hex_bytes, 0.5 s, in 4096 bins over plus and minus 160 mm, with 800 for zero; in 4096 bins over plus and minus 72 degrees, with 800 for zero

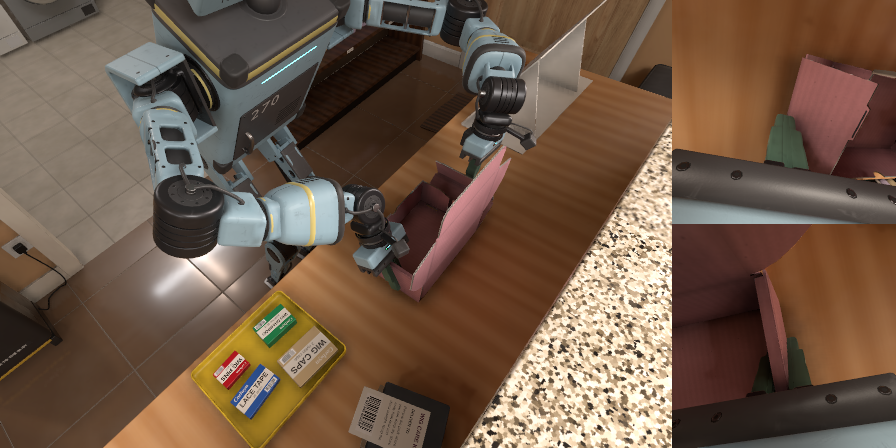R 77 769 411, 35 88 -32, -65 -2 -76, 9. L 266 720 651, -15 97 -17, -64 -22 -74, 0. Base. Camera 1590, -6 80 59, 100 7 0

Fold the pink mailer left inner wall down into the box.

800800800800800800F067F3AAE6F48947FE7F97CF800800800
